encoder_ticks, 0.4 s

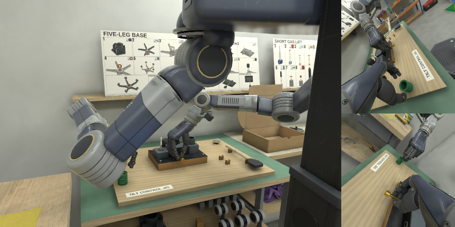R joints -9 58 -68 56 79 -62 -47, 435 187 77, -2 -1 -100, -17 99 -1, 3, tips 15 36 124, 24 54 126, 6 55 125, -10 43 55, -22 42 51. L joints 95 50 -77 83 86 -93 -85, 356 406 85, 0 0 -100, -36 93 0, 49, tips 15 -15 124, 24 -79 126, 6 -79 126, -10 -40 66, -21 -39 60. Torso joints 606. Base. Camera -419 366 448, 96 -16 -22, -17 -99 1
1944,2711,1274,2686,2944,1345,1514,3,15,36,124,24,54,126,6,55,125,-10,43,55,-22,42,51,3131,2621,1172,2997,3026,991,1084,49,15,-15,124,24,-79,126,6,-79,126,-10,-40,66,-21,-39,60,606,0,0,2048

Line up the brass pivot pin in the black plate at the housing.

1932,2719,1282,2660,2950,1346,1504,0,16,45,121,23,47,124,6,51,124,-10,44,55,-22,42,51,3132,2620,1172,2998,3026,991,1084,49,15,-14,124,24,-78,126,6,-79,126,-10,-40,66,-21,-39,60,606,0,0,2048
